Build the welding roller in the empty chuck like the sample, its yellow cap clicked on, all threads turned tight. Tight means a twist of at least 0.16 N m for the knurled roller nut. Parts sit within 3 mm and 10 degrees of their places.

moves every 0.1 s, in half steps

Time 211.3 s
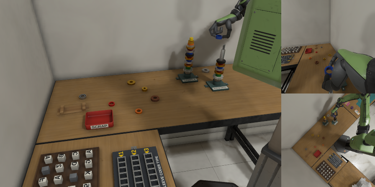C535 R601606525479582447405496530016t517525607i517567608m506545563r490543556e670526500

R544532502500482493500t500503498i501493497
R530528500501488494500i501494497r500500499
R515516496
R503506498t499502499
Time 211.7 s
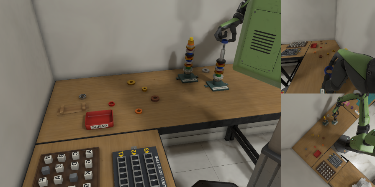C535 R609612526488583445402500521016t517524607i517567608m506545563r490543556e667527502

R499500498502498499500r500500501
hold
hold
R500500500
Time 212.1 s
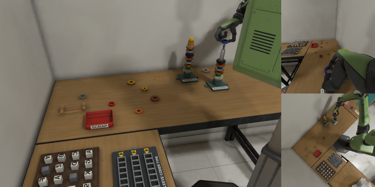C535 R609612525489583445402500520016t517524607i517567608m506545563r490543557e667527502

R500508500e502510499
R500522500e502524499
R500538500e502538499
R498550501e500546500
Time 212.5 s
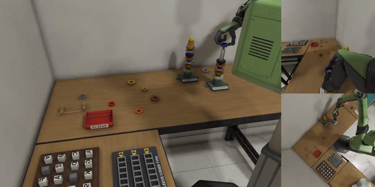C535 R609618525489583446402500520016t517524607i517567608m506545563r490543557e667532502

R498554501e500548500
R498550501e500546500
R498548501498500501500e502546499
R498548501e502546499
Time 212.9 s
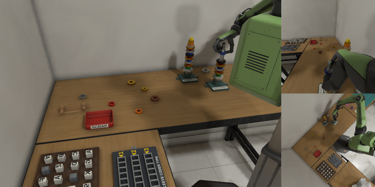C535 R609629525489583446402500521016t517524607i517567608m506545563r490543557e667542502

R498546501e500546500
R498544501e500544500
R498534501e500542500
R498520501e500526500
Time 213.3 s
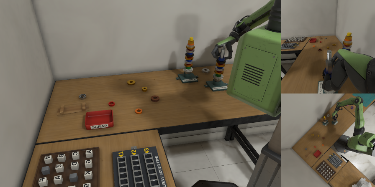C535 R609637525488583445402500521016t517524607i517567608m506545563r490543557e667552502

hold
Rt500503498
Ri501494498
hold
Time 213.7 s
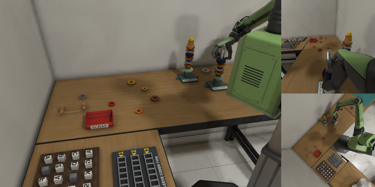C535 R609637526488583445402500521016t517524607i517567608m506545563r490543557e667553502

hold
Rt500501499i501497499
Rt499500500i500499500
Rt500498500i500501500
Rt499497500i499503500
Rt499496500i499504500
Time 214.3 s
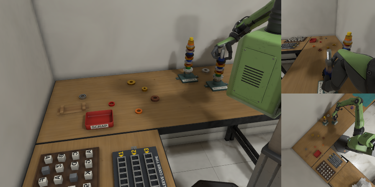C535 R609637525488583445402500521020t517522607i517569608m506545563r490543557e667553502

R499500498t499495500i499506500m500499503r500499502
Rt500498500m500500506r500499505
Rm500500506r500499505
R503496510502504499500t499495503i499507504m500500506r500499505
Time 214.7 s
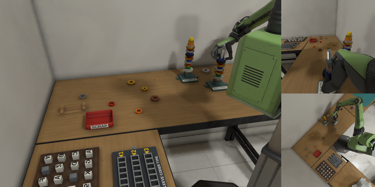C535 R609637525488583445402500521025t517519607i516575608m506544569r490542561e667553502

R506492528502512499500t499490509i499511510m500500505r500499504
R512492546503522498500m500499504r500499504
R521492557503530498500t499495505m500500503
R532500559502534499500t499498502
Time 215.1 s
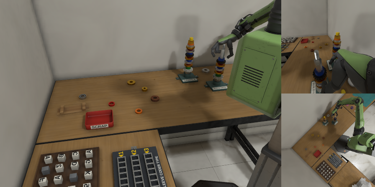C535 R611636534482584449406501535040t515509616i515585618m506543574r490541566e669554501

R547514555498536501500
R557524549497536502500
R563528543497536502500
R564528542497538502500
